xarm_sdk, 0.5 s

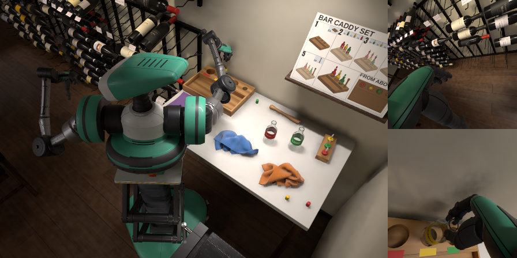R 698 -350 176, 3 -3 -100, 47 -88 4, 16, tips 15 32 124, 24 62 125, 5 64 125, -10 43 56, -22 42 51. L 384 456 202, 0 0 -100, -100 0 0, 96, tips 15 12 123, 21 -106 124, 4 -106 125, -13 -107 122, -28 -104 102. Base. Camera -679 -226 1169, 64 3 -77, 3 -100 -1
right.set_servo_cartesian([698.2, -350.3, 176.0, 177.9, -0.6, 28.2])
right.set_gripper_position(139)
right.move_thumb(14.8, 32.0, 123.9)
right.move_index(24.2, 61.7, 125.1)
right.move_middle(4.9, 63.7, 124.8)
right.move_ring(-10.0, 43.2, 55.9)
right.move_little(-21.9, 41.7, 51.0)
left.set_servo_cartesian([384.1, 455.6, 202.5, 179.9, 0.0, -90.0])
left.set_gripper_position(850)
left.move_thumb(15.0, 12.0, 123.1)
left.move_index(21.1, -105.7, 124.2)
left.move_middle(4.0, -106.2, 125.3)
left.move_ring(-12.6, -106.9, 121.5)
left.move_little(-28.2, -104.4, 102.2)
base.move(0.0, 0.0, 0.0)

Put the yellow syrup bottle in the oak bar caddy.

right.set_servo_cartesian([698.0, -349.9, 162.8, 177.9, -0.6, 28.1])
right.set_gripper_position(7)
right.move_thumb(17.3, 66.0, 107.9)
right.move_index(20.4, 41.8, 117.1)
right.move_middle(5.2, 45.5, 115.8)
right.move_ring(-10.4, 42.8, 55.9)
right.move_little(-21.3, 41.0, 51.2)
left.set_servo_cartesian([384.1, 455.7, 202.5, 180.0, 0.0, -90.0])
